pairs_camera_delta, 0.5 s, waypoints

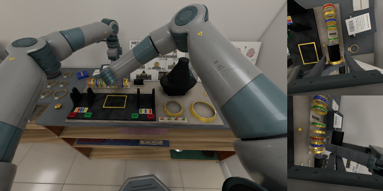R -142 -163 712, 2 -31 95, 2 -95 -31, 4. L -172 -163 720, -1 69 72, 2 -72 69, 75. Base. Head -6 46. Camera 550, 0 -69 -72

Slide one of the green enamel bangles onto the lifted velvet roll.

R: position x=+0 y=+0 z=+0 grip=-4 | L: position x=-144 y=+66 z=+74 rotation rx=-0.2 ry=+0.8 rz=+0.6 | base forward=+0 left=+0 turn_left=+0.0
